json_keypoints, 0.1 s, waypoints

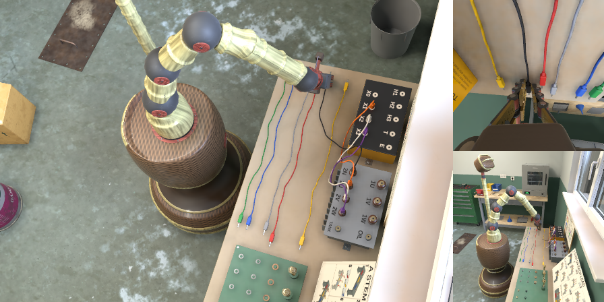R 603 164 26, 24 45 -86, -96 25 -14, 12. Camera 609 -799 1788, -19 35 -92, 98 9 -17
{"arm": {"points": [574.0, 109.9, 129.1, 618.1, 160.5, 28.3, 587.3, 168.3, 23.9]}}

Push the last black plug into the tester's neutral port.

{"arm": {"points": [576.0, 110.1, 148.3, 614.0, 161.6, 46.4, 594.7, 166.6, 43.6]}}
